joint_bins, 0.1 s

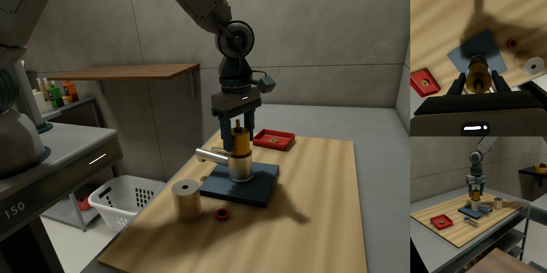R joints -36 36 -4 104 4 40 53, 486 275 129, 0 0 -100, -40 -92 0, 61. Torso joints 584. Base. Camera 681 -249 392, -43 81 -40, 90 43 -10

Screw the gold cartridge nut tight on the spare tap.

136 128 139 128 119 128 95 142 128 128 128 128
